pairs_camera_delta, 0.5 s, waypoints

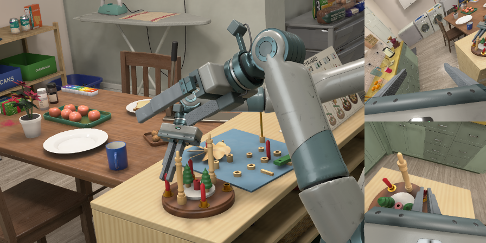R -47 167 1836, -29 90 -32, -87 -11 49, 12. L -26 -9 1145, -71 41 57, 64 5 77, 128. Base. Camera 876, -9 -93 -35

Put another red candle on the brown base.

R: position x=+0 y=+0 z=+1 rotation rx=+0.1 ry=+0.0 rz=-0.1 grip=+27 | L: position x=-1 y=+0 z=+1 rotation rx=+0.0 ry=+0.0 rz=+0.1 | base forward=+0 left=+0 turn_left=+0.0
